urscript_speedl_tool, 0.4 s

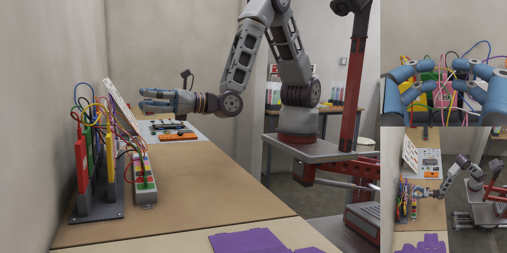R -137 77 717, -97 -10 -23, -23 -1 97, 24, tips 18 -20 130, 18 20 131, -18 20 130, -18 -20 130. Base. Camera 310, 0 21 98, 100 0 0

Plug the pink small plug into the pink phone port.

speedl(in_tool([0.084, 0.001, -0.179, 0.00, 0.00, 0.00]), a=5)
rq_move(207)
set_thumb([0.000, 0.000, 0.000])
set_index([0.000, 0.000, 0.000])
set_middle([0.000, 0.000, 0.000])
set_ring([0.000, 0.000, 0.000])
set_base([0.000, 0.000, 0.000])
